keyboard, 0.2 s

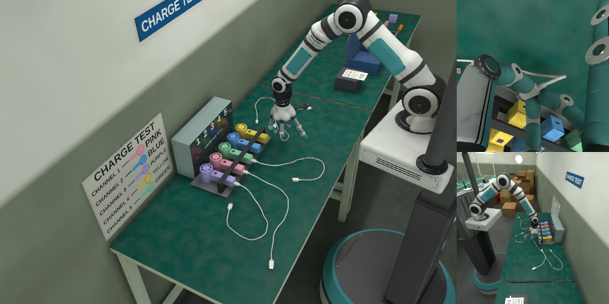R 162 1135 1432, 4 100 -2, -74 1 -67, 11, tips 0 -13 132, 97 -32 142, 8 12 132, -8 12 132, -89 -29 145. Base. Camera 1218, -5 65 76, 100 7 0

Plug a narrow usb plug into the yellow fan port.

> a30 f1 s5 i1 q13 j2 x11
